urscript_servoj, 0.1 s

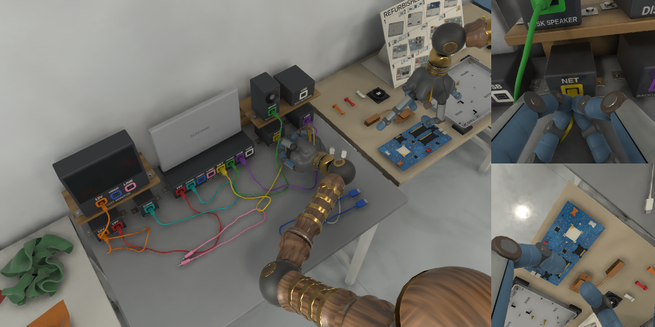R joints 71 102 -105 117 -86 71 -126, 573 -400 198, 0 0 -100, 98 -17 0, 32, tips 0 -26 163, 144 0 160, 0 26 162, -146 0 158. L joints 14 42 -85 82 -26 -70 -147, 833 -82 42, 93 4 -37, 26 -78 57, 2, tips 0 9 176, 10 -1 177, 1 -13 177, -12 1 178. Torso joints 352. Base. Camera 88 519 1184, 52 -31 -80, -56 -83 -5
servoj([1.2351, 1.7877, -1.8389, 2.0493, -1.4941, 1.2331, -2.1948]) # right
rq_move(213) # right
set_thumb([0.000, -0.026, 0.163]) # right
set_index([0.144, 0.000, 0.160]) # right
set_middle([0.000, 0.026, 0.162]) # right
set_ring([-0.146, 0.000, 0.158]) # right
servoj([0.2458, 0.7332, -1.4856, 1.4270, -0.4533, -1.2185, -2.5692]) # left
rq_move(253) # left
set_thumb([0.000, 0.009, 0.176]) # left
set_index([0.010, -0.001, 0.177]) # left
set_middle([0.001, -0.013, 0.177]) # left
set_ring([-0.012, 0.001, 0.178]) # left
set_torso([0.352])
set_base([0.000, 0.000, 0.0000])

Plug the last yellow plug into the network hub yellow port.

servoj([1.2323, 1.7859, -1.8403, 2.0444, -1.4936, 1.2337, -2.1971]) # right
set_thumb([0.000, -0.026, 0.162]) # right
set_index([0.146, 0.000, 0.158]) # right
servoj([0.2328, 0.7463, -1.4741, 1.3933, -0.4548, -1.1933, -2.5571]) # left
rq_move(255) # left
set_thumb([0.000, 0.008, 0.176]) # left
set_index([0.006, 0.000, 0.175]) # left
set_middle([0.000, -0.007, 0.174]) # left
set_ring([-0.006, 0.000, 0.175]) # left
